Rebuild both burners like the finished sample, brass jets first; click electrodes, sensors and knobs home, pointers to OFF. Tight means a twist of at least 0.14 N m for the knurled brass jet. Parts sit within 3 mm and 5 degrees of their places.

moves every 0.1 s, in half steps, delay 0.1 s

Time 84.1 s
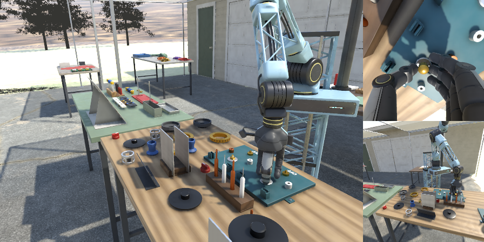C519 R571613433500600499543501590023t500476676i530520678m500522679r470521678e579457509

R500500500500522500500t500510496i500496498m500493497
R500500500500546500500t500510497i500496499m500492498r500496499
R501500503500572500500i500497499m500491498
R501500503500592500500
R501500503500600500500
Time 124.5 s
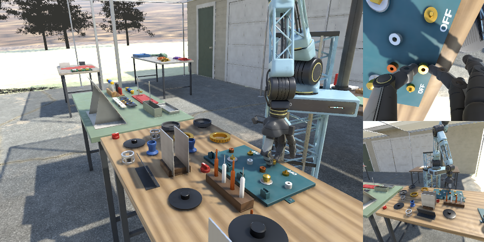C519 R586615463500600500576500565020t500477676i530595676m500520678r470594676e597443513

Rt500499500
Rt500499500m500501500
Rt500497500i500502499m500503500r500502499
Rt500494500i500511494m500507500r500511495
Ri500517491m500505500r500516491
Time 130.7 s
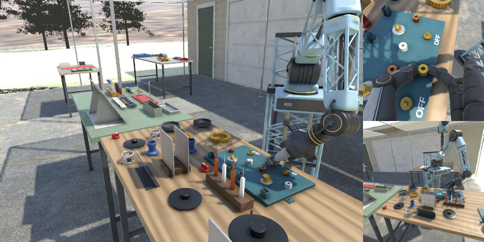C519 R587616462456574551576500565019t500477675i530602674m500519677r470597675e624459474

R497494503476500478500
R496496505476500478500
R496498505475500476500
R496498505475500476500
R496498505474500477500
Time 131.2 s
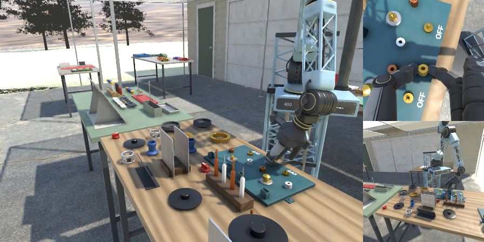C519 R587615462473591531576500565019t500477675i530602674m500519677r470595676e616448490

R496498505476500478500
R498498506476500478500
R497500503476500478500
R496502505478500479500e452492554
R496500505479500481500
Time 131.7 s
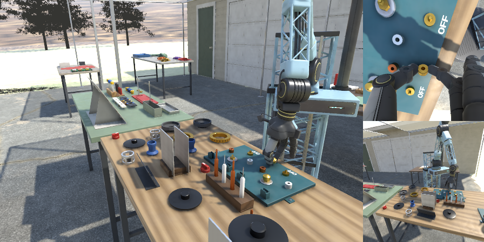C519 R586615463491599510576501565019t500477675i530602674m500519677r470595676e605443506

R497500503482500485500
R497500503484500485500
R497500503485500484500
R499500504485500484500
R499500504484500485500
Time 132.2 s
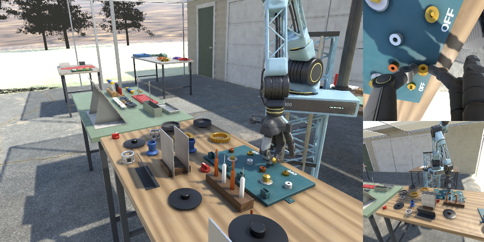C519 R586615463505600493576501565019t500477675i530602674m500519677r470595676e592443520

R499500502484500485500
R497500503484500485500
R497502503482500485500
R497502503482500485500
R497500503484500485500e435538572
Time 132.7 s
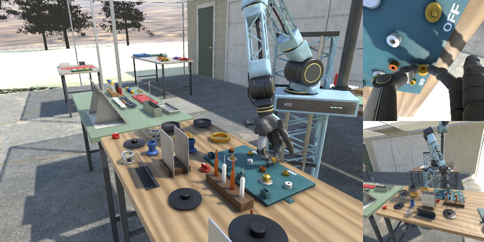C519 R585615463518596479576501565019t500477675i530602674m500519677r470595676e576449537

R499500504487500489500
R499502502490500492500
hold
hold
hold
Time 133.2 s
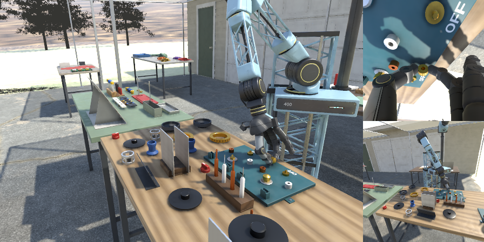C519 R585615464526592469576501565019t500477675i530602674m500519677r470595676e565456549

hold
R500500500
R500502500e490510509
Re490510509
Rt500506498i500505497m500492498r500499500
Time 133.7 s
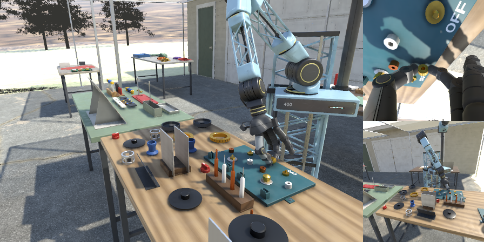C519 R585615464526592469576501565019t500477675i530602674m500519677r470595676e564457550

R503500499t500502499i500502499m500497499r500499500
Rt500499500i500501500m500501500r500501500
Rr500501500
Rt500499500
Rt500499500i500498501m500501500
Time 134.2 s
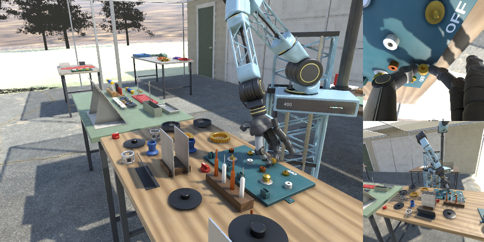C519 R585615464526592469576501565021t500476675i530602674m500520678r470596676e563457551

Rt500496500i500503499m500504500r500505497
hold
Rt500498500i500509494r500511494
Ri500509494m500502500r500515491
Ri500515489r500518489
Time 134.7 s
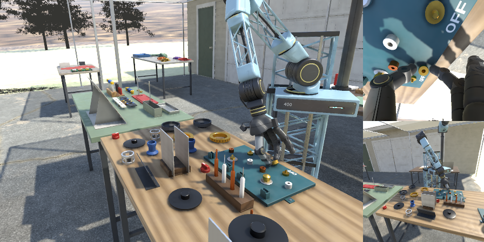C519 R585615464526592469576501565028t500472675i530606672m500524678r470601673e563457551

Ri500512491r500515489
Rt500499500i500506495m500501500r500511492
Ri500506495r500507494
Ri500506494
hold
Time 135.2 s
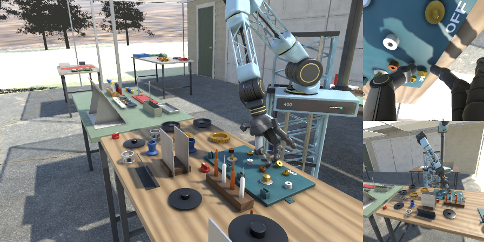C519 R585615464526592469576501565030t500472675i530619662m500526678r470622659e563457551

hold
R501498498502502501500t500498500i500505496m500503500
R504498495507502505500i500505496
R509498493512504509500e545468444
R511496489517506513500i500503497e561460429
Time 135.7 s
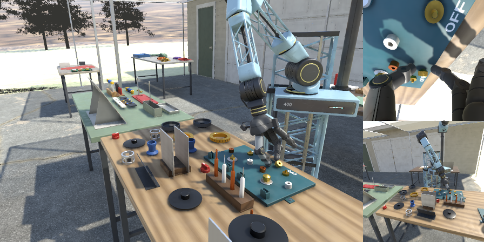C519 R585615463524592471577500564034t500470675i530622660m500528678r470624657e565455548

R511496489518506515500e569462424
R511498487518506515500e569468425
R511498487518506515500e565474428
R509498486518506513500e560480433
R509500486518508513500e555486433
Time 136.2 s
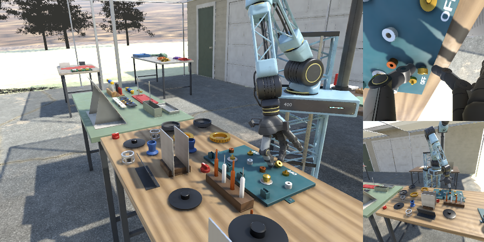C519 R588615460510598486580500559036t500470676i530625657m500529678r470624657e584446525

R509502486520508516500e549492437
R509502488517506513500e538498450
R505500491512504509500
hold
R502500501
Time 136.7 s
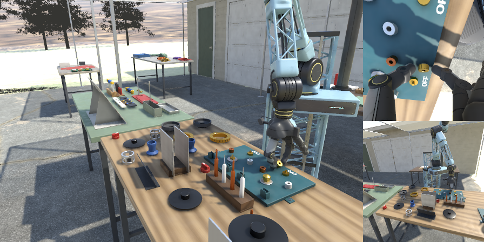C519 R590615457500600499584500555036t500470676i530625657m500529678r470624657e592445515

hold
hold
R500502500500502500500
R499504502502504501500t500501500m500499500
Rt500500501
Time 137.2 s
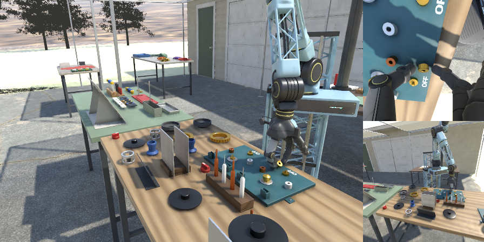C519 R590615458500600500584500554036t500470676i530625657m500529678r470624657e593445514

Rt500503499i500497502m500495499r500498502
Rt500501500i500500501m500499500r500501499
hold
Rt500504499i500499501m500496499r500499500
Rt500500501i500501499m500500501r500501499
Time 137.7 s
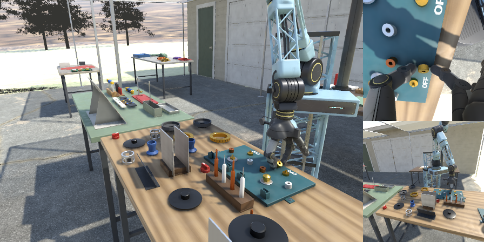C519 R590616458500600500585500553032t500471675i530624657m500526678r470624657e593445513

Rt500501500i500501500m500498500r500501500
Rt500504499i500496504m500494498r500496504
Rt500502500i500501500m500498500r500499500
Rt500504501m500497501
Rt500503501
Rt500504500m500496500
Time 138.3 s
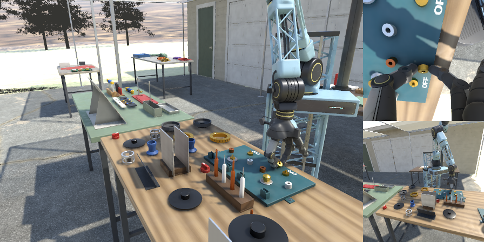C519 R590616458500600500585500553024t500474675i530623658m500522677r470620661e593445513

Rt500502500m500495500
Rt500502499i500501499m500496499
Rt500506498i500498501m500492497r500503498
Rt500509497i500494505m500487495r500498502
Ri500491507r500494504
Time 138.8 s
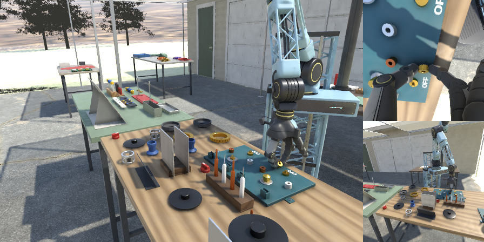C519 R590616458500600500585500553020t500477676i530622659m500520678r470619662e593445513

Rt500509497i500493505m500487495r500491507
Ri500495503r500492506
Ri500499501r500492505
Ri500501499r500496503
Rr500497502
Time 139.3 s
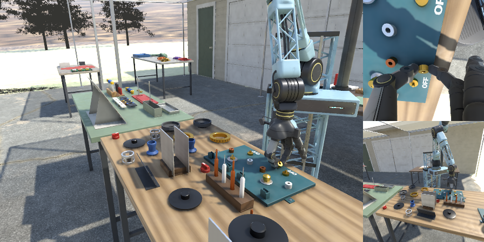C519 R590616458500600500585500553019t500478676i530606672m500520678r470610669e593446513

Rr500496502
R500498500504500501500r500499501
R501496498507500505500r500498501
R501494498514498509500i500505497r500497501
R499492502520496514500r500498501
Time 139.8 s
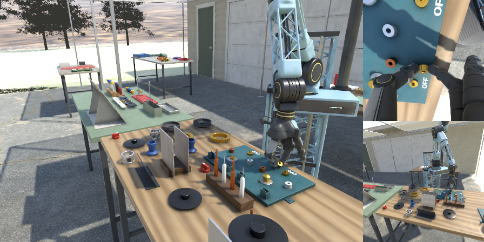C519 R590615458498600503585500553019t500478676i530603674m500520678r470606671e594445512

R499494504525496518500r500497501
R497498507527494519500r500496502
R496500509527492519500
R495502513525490520500r500496502
R494502515525488520500
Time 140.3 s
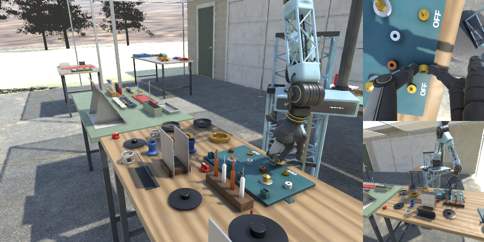C519 R589614460483596524582500558019t500478676i530608671m500520678r470600674e602448500

R494502515526488521500
R494500515526488523500r500498501
R496502518524488522500
R496502518523488524500
R494504515523490524500
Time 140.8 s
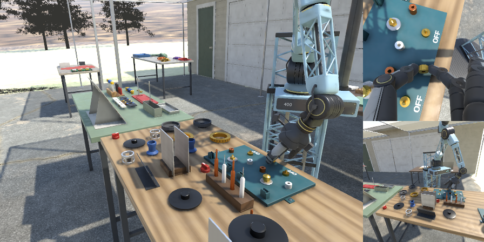C519 R587614464463583541575500567019t500478676i530608671m500520678r470597676e609453487

R496502511523490524500
R498502510523492524500
R499504508523494524500
R501504503522496526500
R502504501522498526500
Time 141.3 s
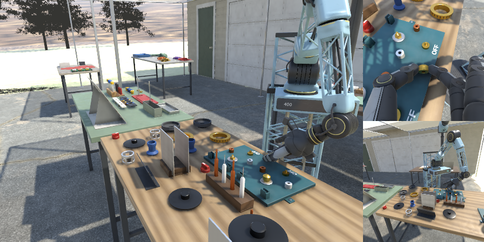C519 R586615468444563554569500572019t500478676i530608671m500520678r470596676e617464472

R503504499521500523500
R503508499519500522500
R502510501519500522500
R502510501515500516500
R500508500509498510500
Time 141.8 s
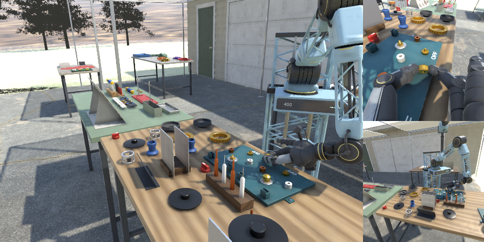C519 R586616468433538563569500573019t500478676i530608671m500520678r470596676e625479457

hold
hold
hold
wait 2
R500502500t500508498m500488496r500499500
Rt500507498m500489496
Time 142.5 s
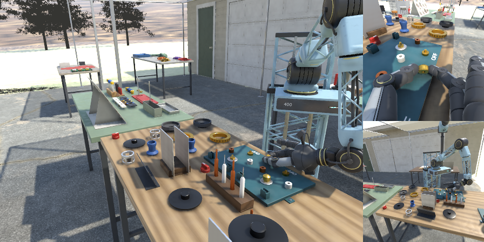C519 R586617468431533564568500573019t500478676i530608671m500520678r470596676e627483455

R500502500r500499500
R500502500r500499500
R500500500
hold
hold
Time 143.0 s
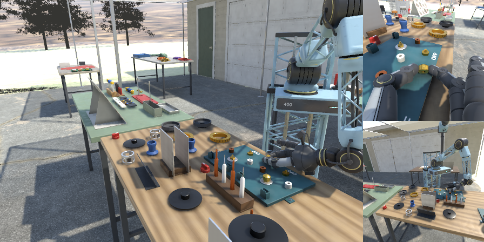C519 R586617468431533564568500573019t500478676i530608671m500520678r470594676e627483454

hold
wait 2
R501500498
hold
R503500497t500506498m500490497
R503502497
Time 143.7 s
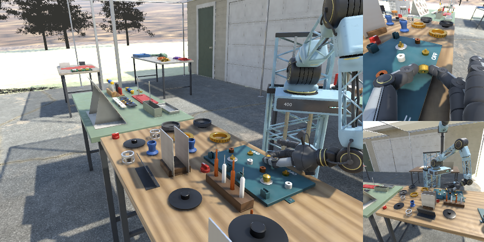C519 R586617468431533564568500573019t500478676i530608671m500520678r470594676e627483454

R503502497
R503502497
R504502495m500490496
R504502495
R503502497
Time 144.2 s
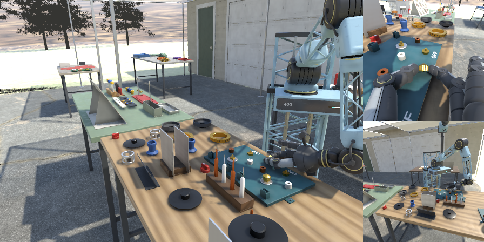C519 R587617467431533564568500573019t500478676i530608671m500520678r470594676e627484454

R503504499
R503502497
hold
Rt500504499m500492498r500501500
Rt500503499i500503498m500495498r500505498
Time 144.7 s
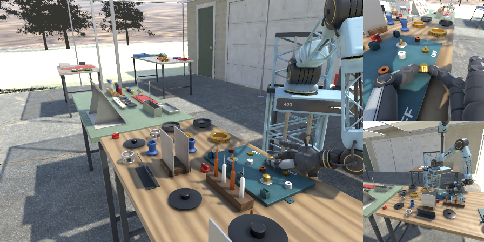C519 R588618466431533564568500573019t500478676i530608671m500520678r470594676e628484454

R500502500t500502499i500505496r500509496
Ri500506495m500495498r500510494
Ri500506496r500509495
R497498503503492503500
R495498507506484507500
